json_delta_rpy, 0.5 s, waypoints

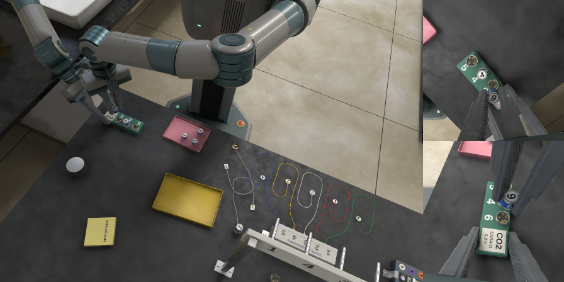R 457 -282 20, 9 60 -80, 99 -15 0, 49. L 473 -250 92, 0 0 -100, 77 -64 0, 18. Base. Camera 981 108 874, -53 -3 -85, -24 96 12

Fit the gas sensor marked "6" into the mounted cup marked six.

{"right": {"position": {"x": -0.2, "y": -0.4, "z": -3.2}, "rotation": {"roll": 0.0, "pitch": 0.1, "yaw": 0.0}, "grip": 0.31}, "left": {"position": {"x": 0.4, "y": 1.4, "z": -27.5}, "grip": 0.00}, "base": {"forward": -0.1, "left": 0.1, "turn_left": 0.0}}
